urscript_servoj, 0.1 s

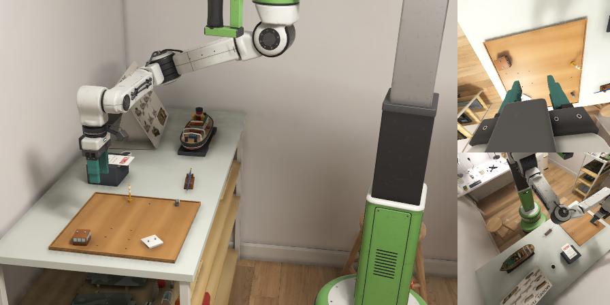R joints -3 71 -93 96 71 -90 89, 717 398 1012, 0 0 -100, 20 -98 0, 55. Torso joints 576. Base. Camera -148 1606 1692, 33 -86 -39, -93 -37 2
servoj([-0.0579, 1.2337, -1.6179, 1.6795, 1.2356, -1.5660, 1.5446])
rq_move(106)
set_torso([0.576])
set_base([0.000, 0.000, 0.0000])

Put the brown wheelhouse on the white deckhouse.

servoj([-0.2170, 1.2465, -1.6033, 1.4862, 1.2509, -1.5096, 1.4370])
set_base([0.000, 0.000, -0.0002])
